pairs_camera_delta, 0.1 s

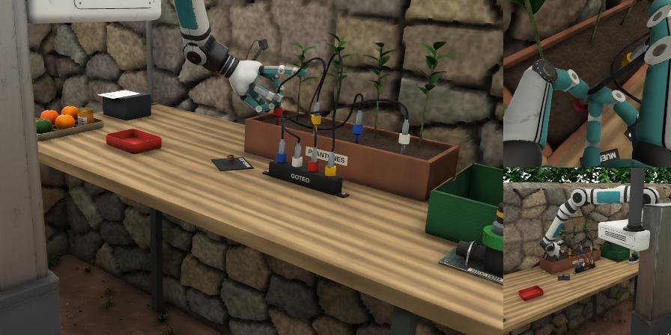R 78 -178 1513, 84 51 20, -34 76 -55, 7, tips 0 -10 130, 95 -31 143, 12 2 131, 4 12 130, -100 -33 140. Base. Camera 476, 4 -94 -33

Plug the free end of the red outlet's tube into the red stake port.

position x=-4 y=-4 z=-2 rotation rx=+0.1 ry=+0.0 rz=+0.1 grip=+18 thumb thumb_x=+0 thumb_y=-12 thumb_z=+2 index index_x=+19 index_y=-5 index_z=-14 middle middle_x=+4 middle_y=+14 middle_z=+1 ring ring_x=-14 ring_y=+9 ring_z=+2 little little_x=-12 little_y=-4 little_z=-9 | base forward=+0 left=+0 turn_left=+0.0
